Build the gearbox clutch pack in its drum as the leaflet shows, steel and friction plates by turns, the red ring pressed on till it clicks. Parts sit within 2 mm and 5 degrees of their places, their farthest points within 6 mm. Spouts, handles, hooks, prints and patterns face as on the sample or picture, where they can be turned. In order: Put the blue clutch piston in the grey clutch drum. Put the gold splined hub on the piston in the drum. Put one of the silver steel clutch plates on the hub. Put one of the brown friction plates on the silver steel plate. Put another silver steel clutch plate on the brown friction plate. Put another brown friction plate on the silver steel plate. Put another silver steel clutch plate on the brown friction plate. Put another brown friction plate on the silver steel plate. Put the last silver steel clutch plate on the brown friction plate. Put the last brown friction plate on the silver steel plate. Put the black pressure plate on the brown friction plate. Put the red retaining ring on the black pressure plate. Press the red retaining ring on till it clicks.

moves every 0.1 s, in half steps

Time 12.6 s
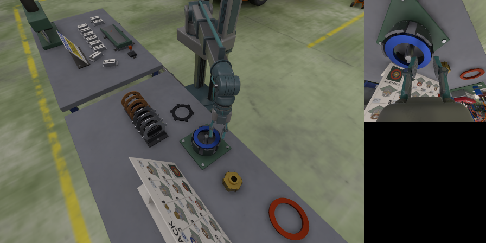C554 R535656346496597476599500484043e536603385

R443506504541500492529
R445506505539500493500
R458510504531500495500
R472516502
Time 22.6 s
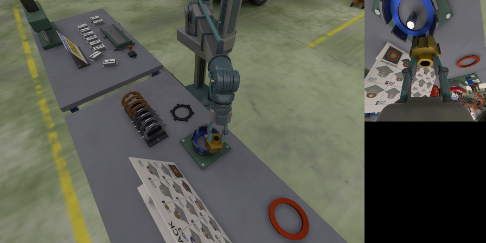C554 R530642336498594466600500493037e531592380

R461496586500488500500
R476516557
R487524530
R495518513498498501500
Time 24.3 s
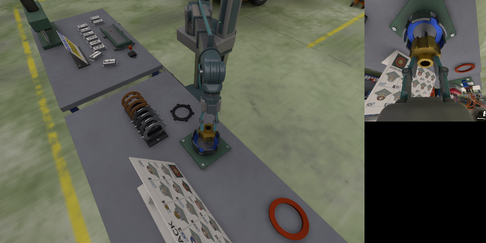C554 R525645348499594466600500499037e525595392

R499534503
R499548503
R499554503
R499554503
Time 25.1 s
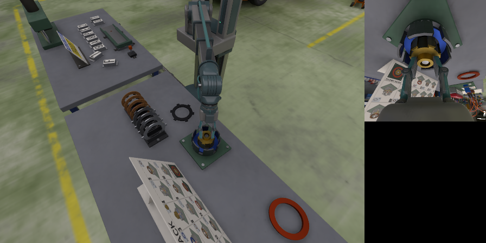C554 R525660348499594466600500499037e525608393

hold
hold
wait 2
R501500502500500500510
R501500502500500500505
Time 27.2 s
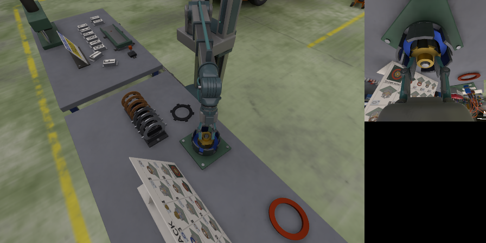C554 R525662348499594466600500499042e525610393

R487434501503500507500
R474406501508500512500
R459382501512500521500
R447370500517502527500
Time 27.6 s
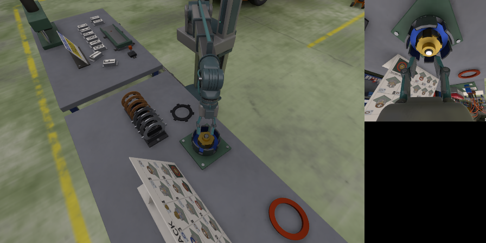C554 R522650348495595468600505499042e525599391

R435366501520502535500
R428370500525504539500
R415392502529504548500
R406422501535504557500
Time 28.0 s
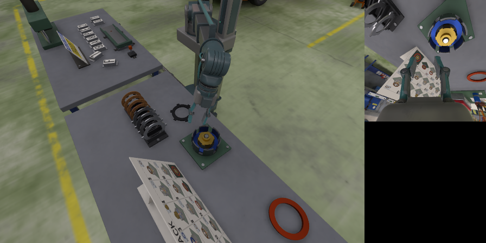C554 R511630348476595480597524500042e525581384

R402462501538504564500
R402498501539506566500
R404534502540506567500
R406558501540506567500
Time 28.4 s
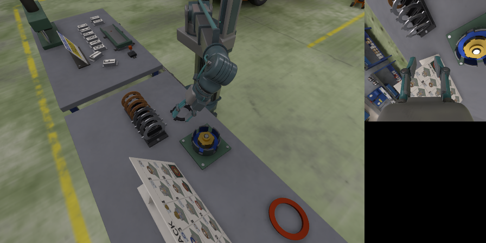C554 R496626349446584499584554505042e527583374

R408576501541504569500
R410584502540504567500
R415586502539504566500
R419584502537504560500
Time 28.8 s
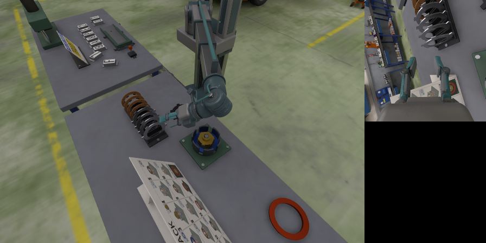C554 R482638349420559516561578517042e527606365

R427578503529502548500
R432570505523502536500
R446556507
R459542508508500512500
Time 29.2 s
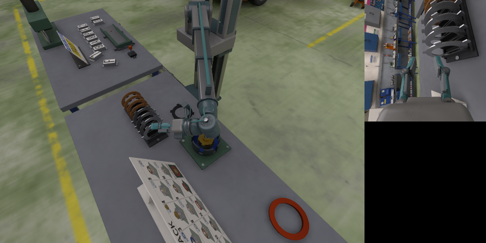C554 R471649350410537523543586528042e523627361

R476526505
R488514503
hold
hold
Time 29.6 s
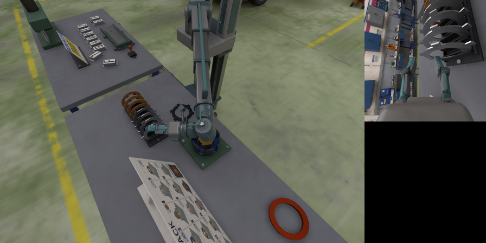C554 R468652350409534524540587529042e521632362

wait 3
R492502502
R485506505
R475508507
R468510508
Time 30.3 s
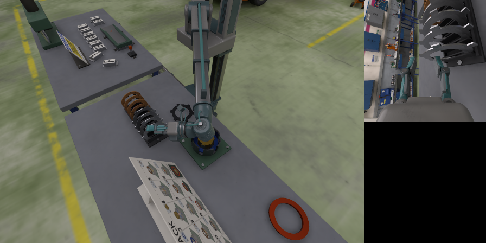C554 R467653351409534524540587529042e519632362

R468510508
R475510507499502498500
R485506505
R493504503
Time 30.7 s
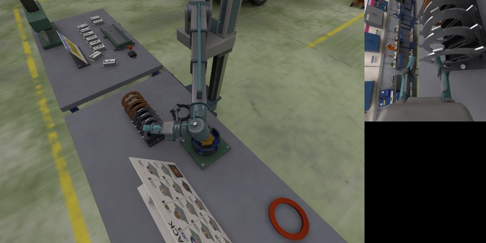C554 R462654352409535524541586529042e515633363

hold
hold
hold
R500500500500500500460
R500500500500500500460
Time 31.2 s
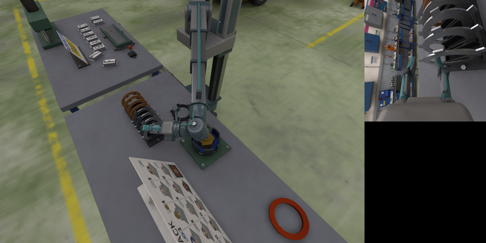C554 R462655352410535524541586529042e515633363

R500500500500500500460
R500500500500500500462
hold
hold
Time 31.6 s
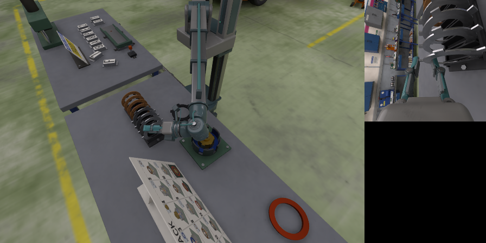C554 R462654352410535524541586529027e515633363

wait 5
R500486500
R500468500
R500438500
R504418500497498499500
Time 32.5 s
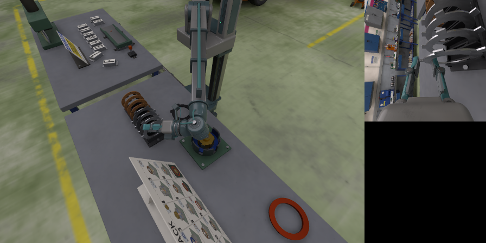C554 R462651352410535524541586529027e515630363

R514422498491496489500
R531442497482492480500
R550462494471488465500
R564480495462484456500
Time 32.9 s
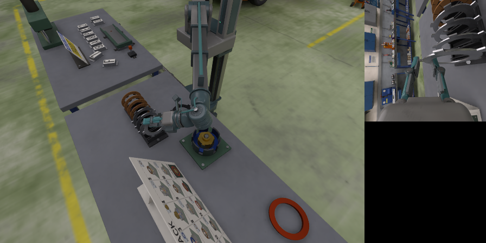C554 R466641352412545518548584524027e517616366

R574490493456482448500
R578496493454480444500
R580500492454480442500
R582504491454480442500
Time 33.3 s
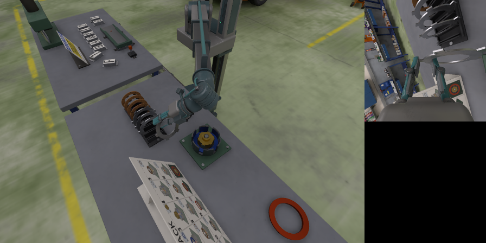C554 R477640350428569497568572511027e519603377

R582510491453480440500
R582514491453480440500
R582520491453480440500
R584526490453480440500
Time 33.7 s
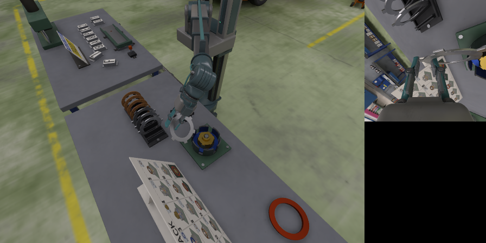C554 R489642349453584472587550504027e517598390

R584530490451480441500
R582534491451482441500
R580536492454482442500
R576538493455482446500
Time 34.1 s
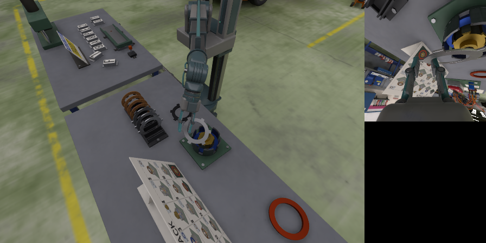C554 R502647347483583447597522504027e513602403

R564542495463484453500
R549548497470488463500
R530550497
R514544498490496487500
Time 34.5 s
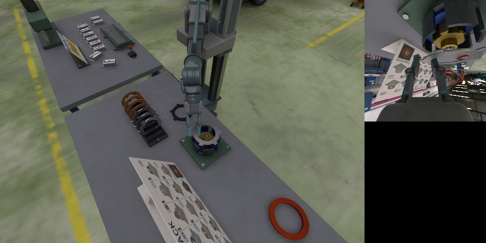C554 R511654347505574433600502509027e511613410

R506530499
hold
hold
hold
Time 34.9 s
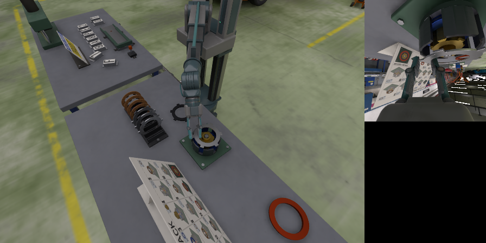C554 R512657347507572431600500510027e510617411

hold
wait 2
R498508501
R498518501500502500500
R498522501
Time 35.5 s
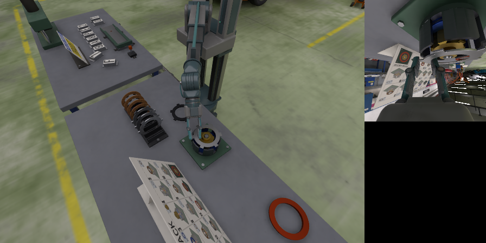C554 R512659347507572431600500509027e510618411

R498522501
R500514500500502500500
R500508500
hold
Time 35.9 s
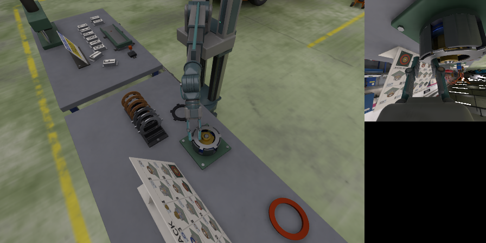C554 R512661347506572431600500508027e511620411

hold
hold
R500500500500500500510
R500500500500500500507
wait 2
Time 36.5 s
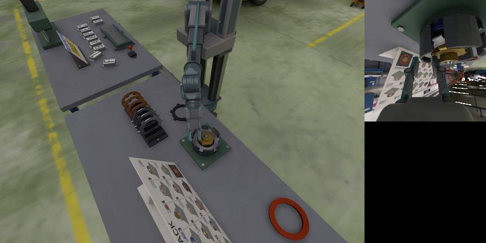C554 R512661347506572431600500508035e511620411

hold
hold
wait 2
R498484501499500498500
R495464504
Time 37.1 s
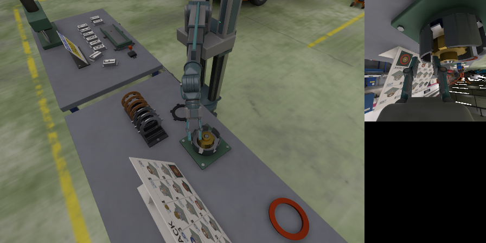C554 R512661347506572431600499508034e511620411

R481442520499504489500
R460426538499508478500
R437420560498514466500
R421416576497518455500
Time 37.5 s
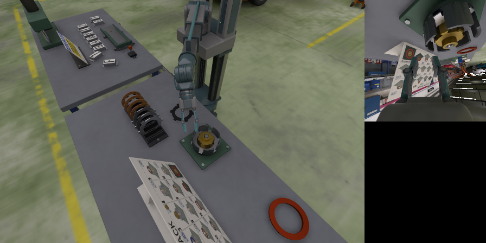C554 R505650352511571430599488504034e505612415

R409416588496520449500
R405416595497522446500
R401416596498522444500
R401416596498522444500
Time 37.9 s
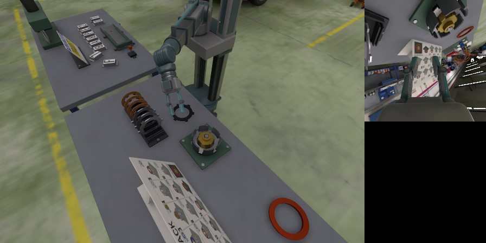C554 R491637367522565427592461493034e487604430

R399420595497522442500
R397424596497522442500
R393434598497524440500
R389444599498524437500
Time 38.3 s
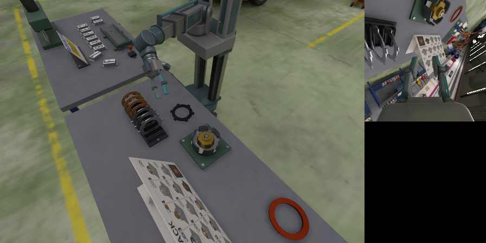C554 R475626382532556423574434483034e469598445

R385460599496526434500
R381476599495526432500
R378500598497528431500
R378524594497528431500
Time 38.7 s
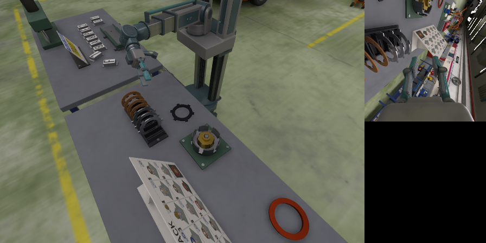C554 R457622397538541417543413476034e452601462

R381550586498526433500
R386572577497526435500
R389590571498526437500
R396600566497524440500
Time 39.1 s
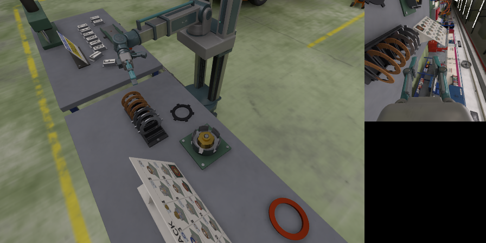C554 R439633409538526411507404475034e436616475

R401604561498524444500
R407602556497522446500
R422594540499518454500
R440584523498514463500
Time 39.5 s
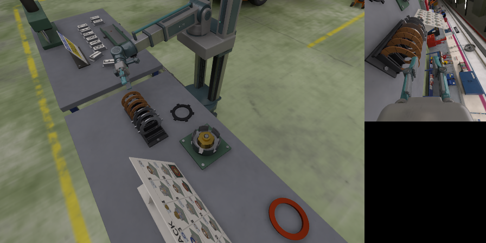C554 R425648417534514407477405477034e426635485

R465566501500510476500
R487548486
R499528483
hold
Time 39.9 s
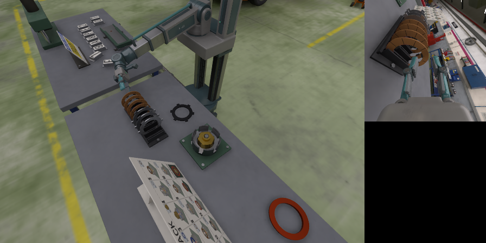C554 R422656415532511406469408478034e423644485

hold
hold
R500500500
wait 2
R503500492
R506500484
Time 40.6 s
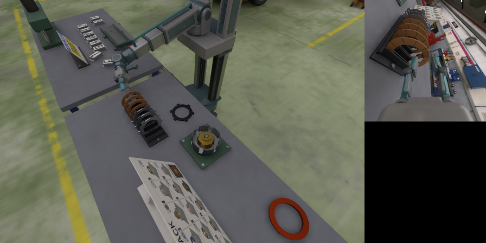C554 R423656415532512406469408478034e424645484

R508502474
R509504467502500499500
R509504467
R509502472
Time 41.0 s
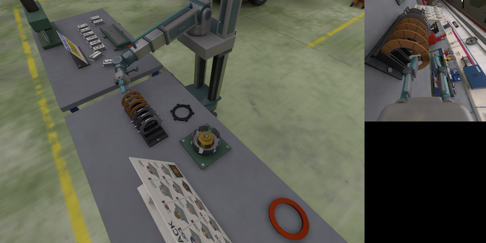C554 R424656410532512406469408477034e424645480

hold
hold
hold
hold
R500500500500498500466
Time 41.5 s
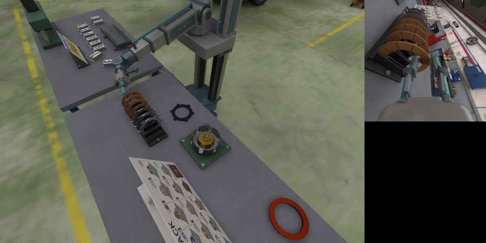C554 R425656408532512406468408477034e425645478

hold
hold
R500500500500500500500
hold
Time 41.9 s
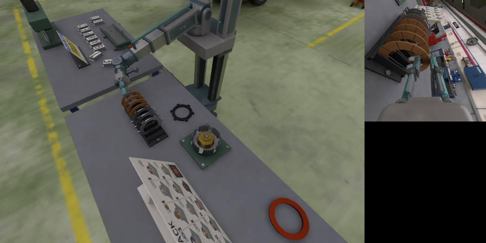C554 R425656408533512406469408477021e424645478

R500500500
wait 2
R500484500
R500464500
R500436500
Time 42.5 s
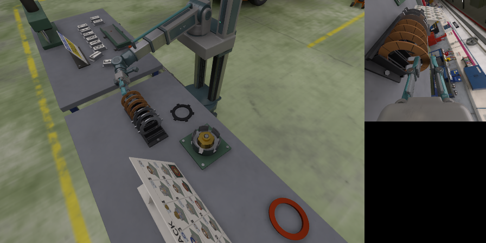C554 R425655408533512406469408477021e425643478

R500414500
R500398500
R504392500501500502500
R520400495504496509500
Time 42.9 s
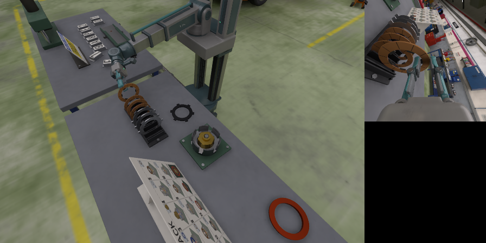C554 R425641408533513406469408476021e425631478

R542416492509490520500
R571430483516482535500
R596442478524476546500
R612448475530472555500
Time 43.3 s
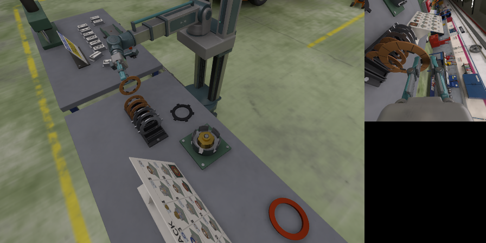C554 R433629406536525410484407468021e431616475

R618450474532470560500
R618450474533468562500
R616450475534466564500
R616452475534466564500
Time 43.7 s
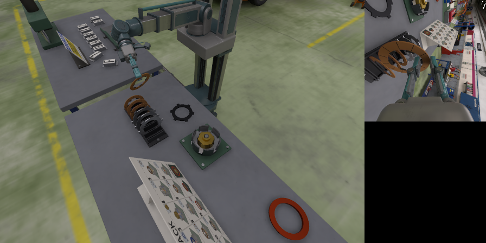C554 R451621402538552423521414453021e445596465

R617454472534468564500
R623460465534468564500
R627466459534468564500
R631476450533468562500
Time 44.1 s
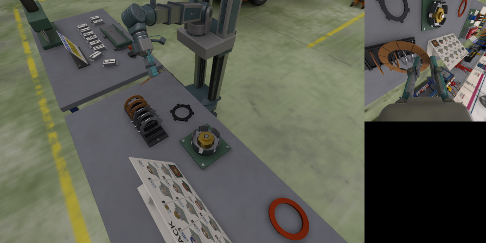C554 R470615397528576441555437446021e465580452

R632488442531470558500
R632502433527474554500
R629516425524476548500
R623530419521480541500
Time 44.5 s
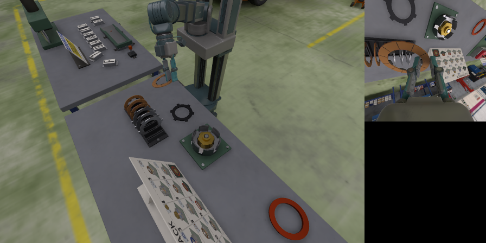C554 R490614388510590457578466448021e490572435

R619544414518482534500
R610556410515486528500
R603566408513488523500
R598576406510492517500
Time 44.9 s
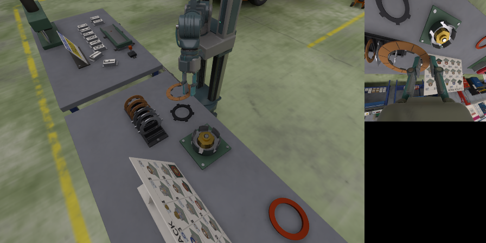C554 R507622374498594466587485453021e511576417

R593582405507492515500
R590586404506494513500
R588586404505494511500
R587584403505494511500
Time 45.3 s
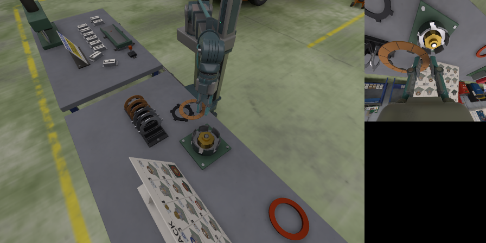C554 R521635359492595469589493455021e526586401

R584586406505494511500
R576586417504494509500
R560584435503496507500
R541572459
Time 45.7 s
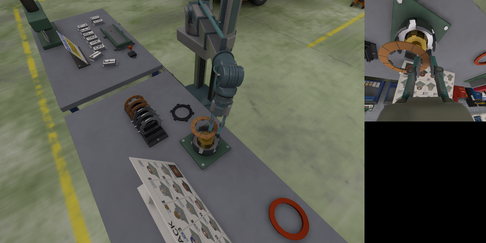C554 R533648346488595472591499458021e538597387

R520556477
R509534491
hold
R500506500
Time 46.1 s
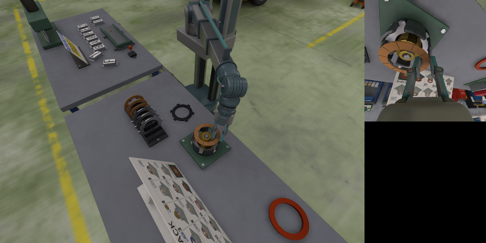C554 R536655343487595472591500458021e541603384

R500502500501500502500
hold
hold
hold
